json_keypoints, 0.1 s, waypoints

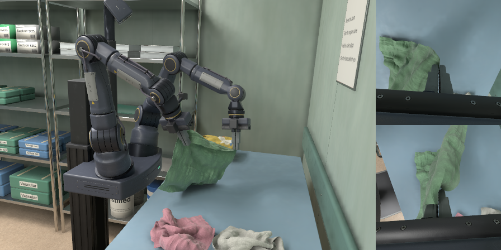R 373 -179 1074, 29 41 -87, 94 -28 18, 2. L 537 6 1017, 8 -24 -97, 98 -16 13, 2. Base. Camera 664 -1243 1409, -25 94 -24, 96 27 3
{"right": {"points": [338.8, -227.9, 1178.2, 362.8, -175.7, 1072.3, 383.4, -181.8, 1076.2]}, "left": {"points": [527.0, 35.8, 1132.5, 547.9, 4.7, 1017.9, 526.4, 8.3, 1015.1]}, "base": [0.0, 0.0, 0.000]}

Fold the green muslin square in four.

{"right": {"points": [330.4, -220.9, 1220.0, 347.6, -180.5, 1107.9, 367.2, -183.0, 1111.7]}, "left": {"points": [494.4, 56.1, 1182.0, 515.8, 24.8, 1067.5, 492.8, 28.5, 1064.6]}, "base": [0.0, -0.3, 0.000]}
